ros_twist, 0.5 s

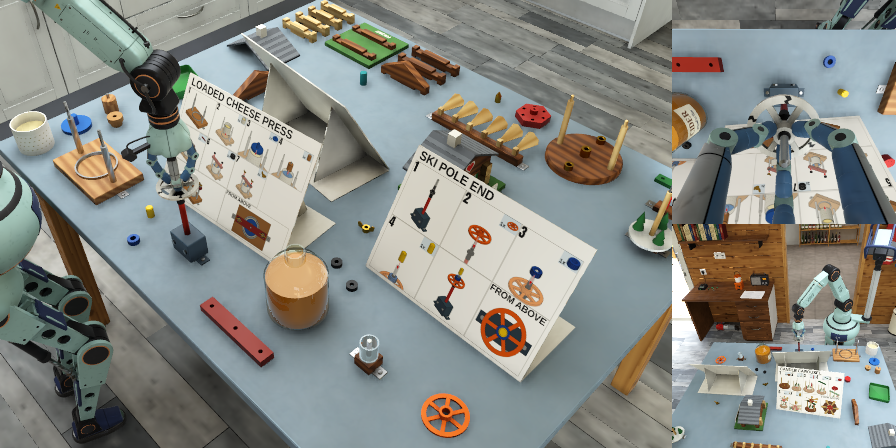R 339 -296 213, -1 0 -100, 30 95 0, 20, tips 0 -18 146, 16 9 146, -15 8 146. Base. Camera 41 -1421 1169, 37 61 -70, 85 -52 0

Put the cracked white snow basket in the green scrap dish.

twist: {linear: {x: 0.000, y: 0.003, z: 0.145}, angular: {x: -0.01, y: -0.01, z: 0.08}}
gripper: {position: 0.005}
thumb: {thumb_x: 0.000, thumb_y: 0.000, thumb_z: 0.000}
index: {index_x: 0.000, index_y: 0.000, index_z: 0.000}
middle: {middle_x: 0.000, middle_y: 0.000, middle_z: 0.000}
cmd_vel: {linear: {x: 0.000, y: 0.000}, angular: {z: 0.000}}
